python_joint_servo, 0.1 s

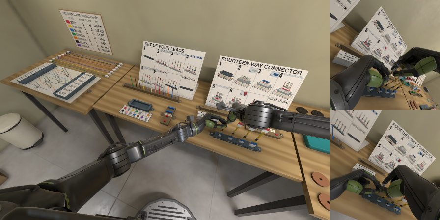R joints 91 58 -111 121 35 -69 98, 492 -246 943, 11 4 -99, 95 -29 10, 0, tips 16 38 125, 16 56 126, 6 44 64, -10 43 56, -22 41 52. L joints 39 -1 -67 57 -11 13 133, 494 -239 905, -17 -98 -5, -98 17 0, 0, tips 15 -40 124, 23 -52 125, 6 -52 125, -10 -43 56, -22 -41 51. Torso joints 460. Base. Head 6 49. Camera 101 6 1426, 65 7 -75, 10 -99 0
right.servo_j([1.595, 1.012, -1.932, 2.111, 0.610, -1.198, 1.711])
right.gripper.move(0.000)
right.move_thumb(0.016, 0.038, 0.125)
right.move_index(0.016, 0.056, 0.126)
right.move_middle(0.006, 0.044, 0.064)
right.move_ring(-0.010, 0.043, 0.056)
right.move_little(-0.022, 0.041, 0.052)
left.servo_j([0.674, -0.023, -1.165, 1.002, -0.190, 0.232, 2.328])
left.gripper.move(0.000)
left.move_thumb(0.015, -0.040, 0.124)
left.move_index(0.023, -0.052, 0.125)
left.move_middle(0.006, -0.052, 0.125)
left.move_ring(-0.010, -0.043, 0.056)
left.move_little(-0.022, -0.041, 0.051)
torso.move(0.460)
base.move(0.000, 0.000, 0.000)
head.move(0.104, 0.850)

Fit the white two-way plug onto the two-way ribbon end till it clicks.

right.servo_j([1.593, 1.011, -1.933, 2.109, 0.608, -1.197, 1.712])
right.move_thumb(0.017, 0.049, 0.121)
right.move_index(0.018, 0.044, 0.122)
right.move_middle(0.006, 0.045, 0.063)
right.move_little(-0.021, 0.042, 0.052)
left.servo_j([0.675, -0.021, -1.166, 1.004, -0.189, 0.231, 2.329])
left.move_thumb(0.017, -0.052, 0.120)
left.move_index(0.022, -0.046, 0.123)
left.move_middle(0.006, -0.046, 0.122)
left.move_ring(-0.010, -0.042, 0.056)
left.move_little(-0.021, -0.041, 0.051)
